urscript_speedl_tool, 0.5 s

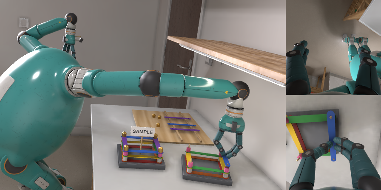R 354 451 1034, -1 100 0, 100 1 -9, 1, tips 0 -10 144, 12 8 145, -12 8 146. L -410 301 1837, 0 100 -1, 57 -1 -82, 126, tips 0 75 145, 12 -74 147, -12 -74 147. Base. Camera 537, 3 25 97, 99 -11 0

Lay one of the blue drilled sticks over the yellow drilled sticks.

speedl(in_tool([0.001, -0.001, 0.012, 0.00, 0.00, 0.00]), a=5) # right
rq_move(255) # right
set_thumb([0.000, 0.000, 0.000]) # right
set_index([0.000, 0.000, 0.002]) # right
set_middle([0.000, 0.000, 0.000]) # right
speedl(in_tool([0.000, 0.000, 0.000, 0.00, 0.00, 0.00]), a=5) # left
rq_move(0) # left
set_thumb([0.000, 0.000, 0.000]) # left
set_index([0.000, 0.000, 0.000]) # left
set_middle([0.000, 0.000, 0.000]) # left
set_base([0.000, 0.000, 0.000])
